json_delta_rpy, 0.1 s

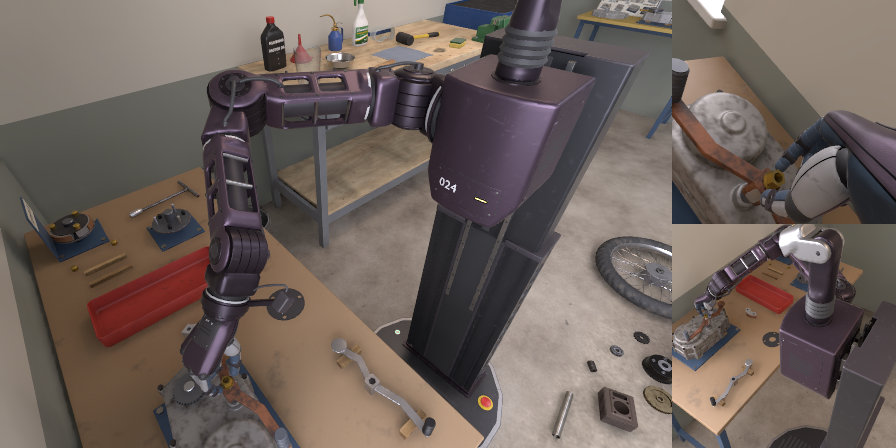R 569 -91 970, -2 5 -100, 98 20 -1, 10, tips 12 23 105, 14 55 105, 6 36 60, -8 34 53, -18 33 47. Base. Camera 614 199 1490, -52 -54 -66, -72 70 -1

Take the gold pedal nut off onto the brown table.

{"arm": {"position": {"x": -0.5, "y": -0.1, "z": 0.4}, "rotation": {"roll": 0.1, "pitch": 0.0, "yaw": -11.7}, "grip": 0.13}}
